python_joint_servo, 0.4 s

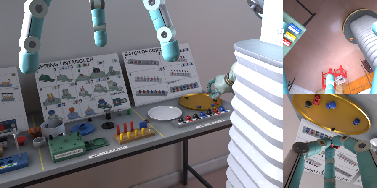R joints -44 -3 53 122 14 -54 -27, 38 -607 88, 21 -76 -62, 97 22 7, 5, tips 0 -6 146, 11 6 146, -11 6 146. L joints 122 37 -109 80 -105 118 -90, 538 261 496, 0 0 -100, 0 -100 0, 142, tips 0 82 147, 71 -41 147, -71 -41 147. Torso joints 471. Base. Camera 536 581 553, -12 -93 -34, -99 15 -5
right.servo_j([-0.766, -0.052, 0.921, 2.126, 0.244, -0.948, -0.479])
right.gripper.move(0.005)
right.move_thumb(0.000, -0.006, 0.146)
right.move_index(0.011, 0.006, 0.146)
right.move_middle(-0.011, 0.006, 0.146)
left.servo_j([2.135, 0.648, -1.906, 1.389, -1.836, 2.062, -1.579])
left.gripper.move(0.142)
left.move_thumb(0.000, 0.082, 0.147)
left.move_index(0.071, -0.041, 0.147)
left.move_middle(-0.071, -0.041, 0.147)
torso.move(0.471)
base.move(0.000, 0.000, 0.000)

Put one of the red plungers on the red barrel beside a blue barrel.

right.servo_j([-0.800, -0.195, 0.739, 2.079, -0.566, -0.635, -0.849])
right.gripper.move(0.000)
right.move_thumb(0.000, -0.002, 0.144)
right.move_index(0.006, 0.003, 0.143)
right.move_middle(-0.006, 0.003, 0.143)
base.move(0.000, 0.000, 0.001)
